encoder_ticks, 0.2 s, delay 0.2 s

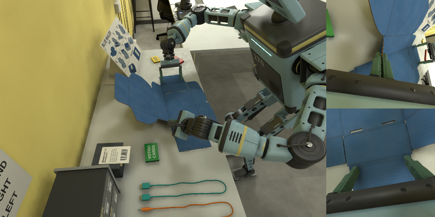R joints 117 51 -105 92 -64 55 -62, 538 -214 818, 0 52 -86, 100 0 0, 106. L joints 93 49 -71 89 -74 40 1, 626 173 868, 38 -73 -57, -48 -68 55, 2. Torso joints 374. Base. Camera 748 733 1527, -11 -70 -70, -98 18 -3
3375,2631,851,3093,1323,2668,1346,106,3101,2608,1239,3059,1204,2505,2056,2,374,0,0,2048

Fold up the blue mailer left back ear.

3359,2620,840,3082,1308,2652,1341,106,2943,2686,1281,3218,1096,2194,1865,0,374,0,0,2048
